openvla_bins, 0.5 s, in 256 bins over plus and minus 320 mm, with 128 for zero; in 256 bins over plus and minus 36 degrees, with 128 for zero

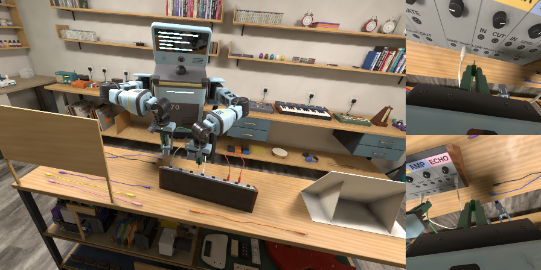R -196 38 973, -3 79 61, -97 -18 19, 11. L -19 143 1003, -5 78 62, -96 -21 19, 11. Base. Camera 719, 8 -88 -47

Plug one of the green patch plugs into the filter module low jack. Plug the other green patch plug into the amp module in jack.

128 128 128 128 128 128 0 127 132 127 128 128 128 0 128 128 128
